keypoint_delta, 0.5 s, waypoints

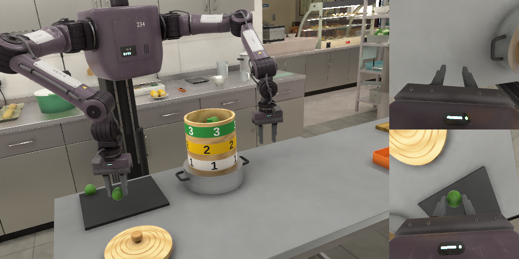R -283 492 879, 0 100 0, -100 0 3, 35. L 250 479 1187, 0 100 0, -99 0 -11, 40. Base. Camera 584, -3 33 94, 100 8 0

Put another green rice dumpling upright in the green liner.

R542401533493500508503500491 L499500500 B500500500
